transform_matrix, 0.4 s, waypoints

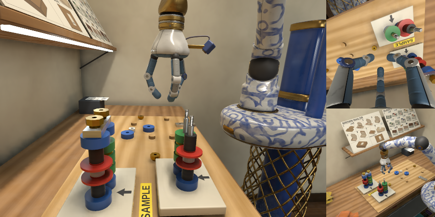R 532 158 217, 1 0 -100, 90 44 1, 34, tips 0 -25 146, 22 13 147, -22 12 147. Base. Camera 713 600 300, -35 -91 -25, -94 35 4
matrix: -0.439 0.898 0.007 0.532 0.898 0.439 -0.001 0.158 -0.004 0.006 -1.000 0.217; gripper: 0.034; thumb: 0.000 -0.025 0.146; index: 0.022 0.013 0.147; middle: -0.022 0.012 0.147
base: 0.000 0.000 0.000

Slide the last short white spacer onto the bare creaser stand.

matrix: -0.623 0.782 -0.002 0.547 0.782 0.623 -0.003 0.022 -0.001 -0.003 -1.000 0.161
